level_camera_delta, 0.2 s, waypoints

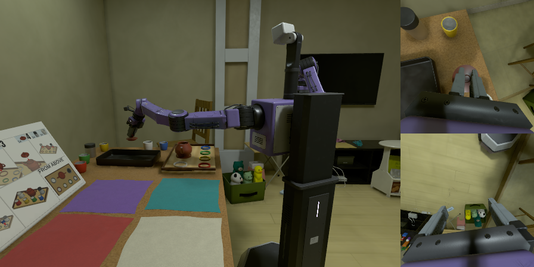R 739 152 1654, 0 100 0, -94 0 -35, 94. L -422 302 1328, -45 85 26, 50 0 87, 16. Base. Camera 410, 0 22 98, 100 1 0

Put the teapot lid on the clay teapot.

R500500499500500500500 L543473474500521499494 B500500500
